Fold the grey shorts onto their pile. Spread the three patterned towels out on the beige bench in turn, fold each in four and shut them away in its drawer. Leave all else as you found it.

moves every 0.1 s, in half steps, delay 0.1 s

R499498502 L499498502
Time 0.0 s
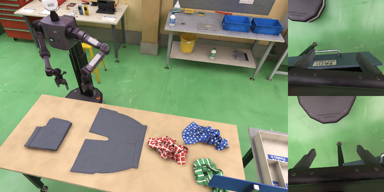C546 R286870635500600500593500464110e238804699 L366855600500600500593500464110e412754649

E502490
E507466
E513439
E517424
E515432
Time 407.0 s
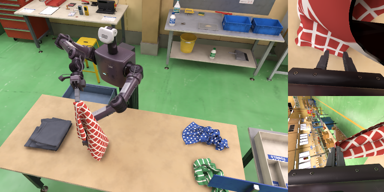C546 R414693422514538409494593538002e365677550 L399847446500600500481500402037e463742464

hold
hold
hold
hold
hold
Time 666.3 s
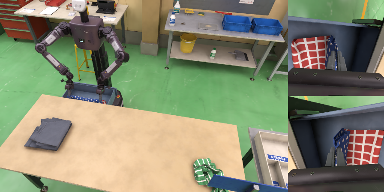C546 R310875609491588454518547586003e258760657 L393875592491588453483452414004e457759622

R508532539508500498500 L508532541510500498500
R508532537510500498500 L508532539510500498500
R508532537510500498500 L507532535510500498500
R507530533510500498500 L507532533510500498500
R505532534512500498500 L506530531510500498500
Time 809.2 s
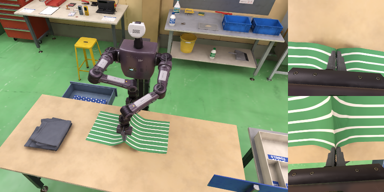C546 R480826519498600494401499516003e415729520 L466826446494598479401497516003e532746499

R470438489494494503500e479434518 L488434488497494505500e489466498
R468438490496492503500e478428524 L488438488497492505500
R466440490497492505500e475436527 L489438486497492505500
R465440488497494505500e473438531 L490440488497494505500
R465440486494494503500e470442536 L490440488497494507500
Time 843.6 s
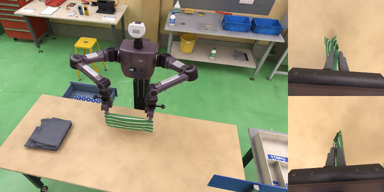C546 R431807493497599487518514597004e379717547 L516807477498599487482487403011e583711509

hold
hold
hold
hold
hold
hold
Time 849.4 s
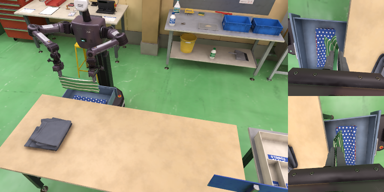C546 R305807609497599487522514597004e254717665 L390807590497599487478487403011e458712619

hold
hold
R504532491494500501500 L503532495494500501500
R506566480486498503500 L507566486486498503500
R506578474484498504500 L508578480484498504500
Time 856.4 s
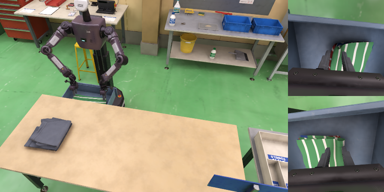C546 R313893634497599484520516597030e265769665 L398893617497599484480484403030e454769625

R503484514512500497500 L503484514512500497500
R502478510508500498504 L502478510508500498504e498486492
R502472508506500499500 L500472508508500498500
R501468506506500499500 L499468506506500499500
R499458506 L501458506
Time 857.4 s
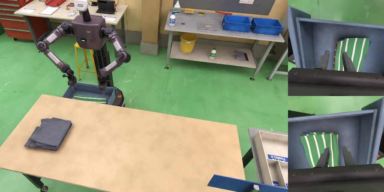C546 R314870638499600494520506598034e257756666 L399870621499600494480494402034e463756623

R500444502 L500446502
L500482502
hold
hold
hold
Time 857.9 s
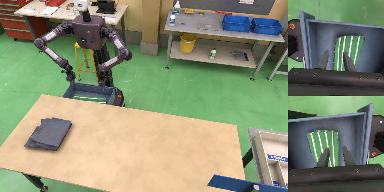C546 R314861638499600494520506598034e255753667 L399860621499600494480494402037e464752623

hold
R517498531494500501500
R534498560488500503503
R542500568484500504500
R543502564484500504500
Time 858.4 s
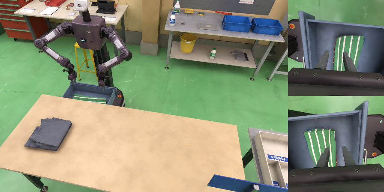C546 R319861646497599489520511597034e255757669 L399861621499600495480494402037e464753623

R544504560484500502500e519528494
R545504553484500502500
R544506547484500504500
R543506545486500503500
R542506542486500503500
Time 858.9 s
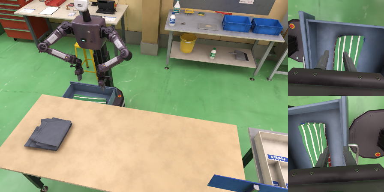C546 R331862661495596474519527594037e262767667 L399861621499600495480494402037e464753623

R543508535484500504500
R544512531486500503500
R547516526486500501500
R552524521486500501500
R555530518488500503500
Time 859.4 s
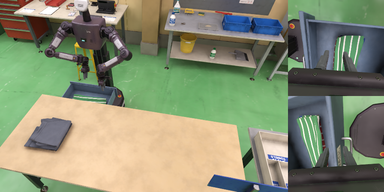C546 R342865669492592463519538591037e273778666 L399861621499600494480494402037e464753623

R555536518488500503500
R553540515488500503500
R545542510488500503500
R537544508488500501500
R530546507490498500500
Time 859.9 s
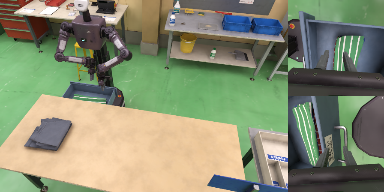C546 R357875672489587452518549585037e293789665 L399861621499600494480494402037e464753623

R524548507492498502500
R518554506492500502500
R513554505492500500500
R507532503
R500510502498500500500
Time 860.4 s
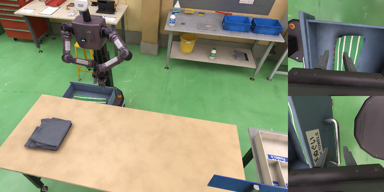C546 R364891673489582444516557580037e312793665 L399861621499600495480494402037e464753623

hold
R498498502
hold
hold
R498512492
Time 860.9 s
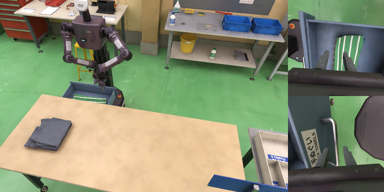C546 R364891674489582443516558580037e312793665 L399861621499600495480494402037e464753623

R496526482
R495530479
R494530481
R494530481
R494528483
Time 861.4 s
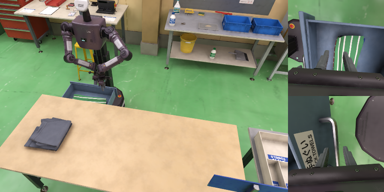C546 R363898668488582443516558580037e316793664 L399861621499600495480494402037e464753623

R498518490
hold
hold
R498498502
R498498500
hold
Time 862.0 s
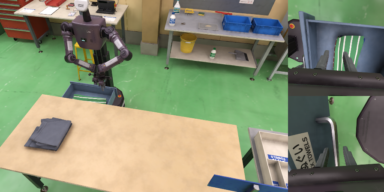C546 R362901666489582443516558580037e317793664 L399861621499600495480494402037e464753623

R498500500
hold
hold
hold
R498500502500500500463
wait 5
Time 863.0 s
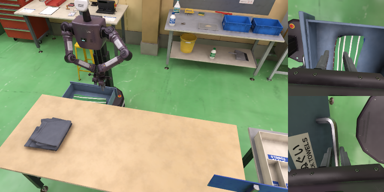C546 R362902666489582444516557580014e317793664 L399861621499600495480494402037e464753623

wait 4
R498498490
R495498479
R492498463e500484482
R487496445e499480476
R484496432
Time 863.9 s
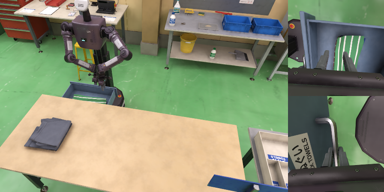C546 R362902666489583445516556581014e317792663 L399860621499600494480494402037e464753623

R483496428
R483496426e483484479
R483496424e481484482
R482496422e480484484
R482496422e482486486
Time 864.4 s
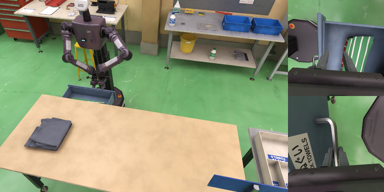C546 R359902650489583445516556581014e312787658 L399860621499600494480494402037e464752623

R482496422e486486485
R484496420e483490489
R484496420e478494495
R484496422e481494496
R484496422e485496497
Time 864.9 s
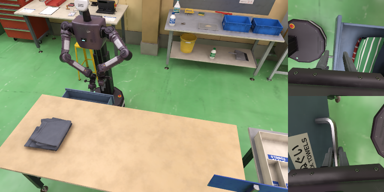C546 R356902636489583445516556581014e308786656 L399861621499600494480494402037e464753623

R484496422e487496499
R484496422e490498500
R485496424e496498499
R485496424
R485496424
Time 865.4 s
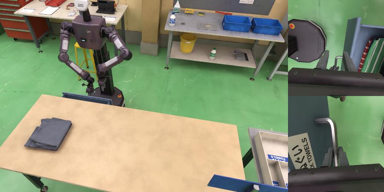C546 R353902621489583445516556581014e304785657 L399860621499600494480494402037e464753623

R485496424
R485496424
R485496424
R485496425
R485496427
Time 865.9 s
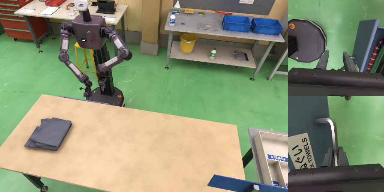C546 R349902604489583445516556581014e307784655 L399860621499600494480494402037e464753623

R486496431
R488496437
R489496445
R491496453
R493496459
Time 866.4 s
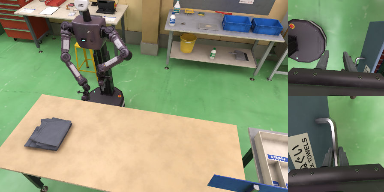C546 R347902592488583445516556581014e311784655 L399860621499600494480494402037e464753623

R493496471
hold
hold
hold
hold
hold
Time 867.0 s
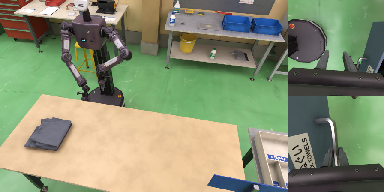C546 R346902589488583445516556581014e312784655 L399860621499600494480494402037e464753623

R495496477
R495496468
R494496464
R495496468
R493496471
R494496473
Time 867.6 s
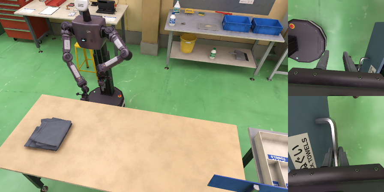C546 R345902585488583445516556581014e315785655 L399860621499600494480494402037e464753623

R494496475
R494496473
hold
hold
hold
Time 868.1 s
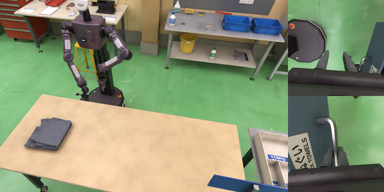C546 R345902584488583445516556581014e316785655 L399860621499600494480494402037e464753623

hold
R496496484
R499498494
R500498498
hold
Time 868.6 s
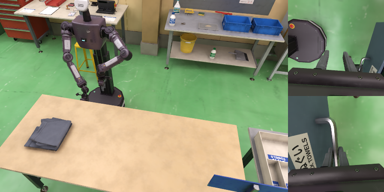C546 R345902584488582444516557581014e314785655 L399861620499600495480494402037e464753623

hold
hold
R499498496498500498522
hold
hold
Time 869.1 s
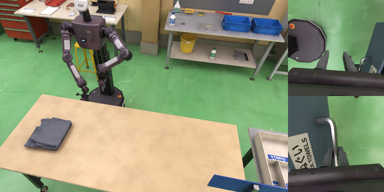C546 R345902584488582444516557580014e314785655 L399861621499600494480494402037e464753623

hold
hold
hold
hold
hold
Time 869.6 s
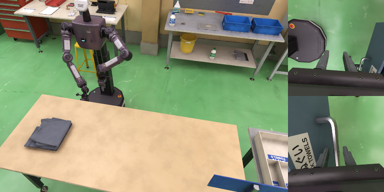C546 R345902584489582444517558580036e315785655 L399861621499600494480494402037e464753623

hold
R502478516
R505460530
R505456530500500500500
R504460526
R503464524
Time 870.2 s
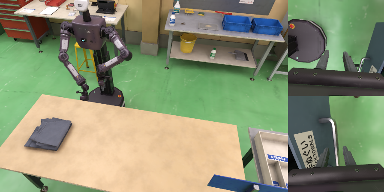C546 R346895588489582444517558580036e305781652 L399861621499600495480494402037e464753623

R504466526500500500505
R501468533506500499500
R499468539510500498510
R494466546512500497500
R487466550512500497515
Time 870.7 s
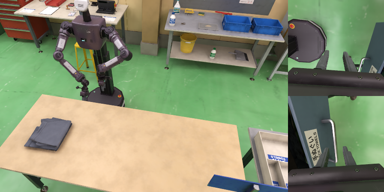C546 R347886596489584447517554582036e295776651 L399861621499600495480494402037e464753623

R482466555512500497500e455484508
R479468562510500500504e455484510
R475468569512500499500
R470466575512500497505
R466466577512500497500
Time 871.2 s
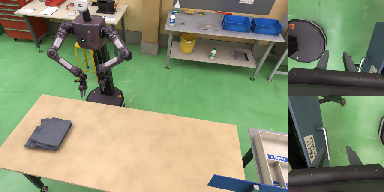C546 R342877612491590457518544588055e281772654 L399861621499600495480494402037e464753623

R468470575510500498500
R480482548506500499500
hold
R500500502
hold
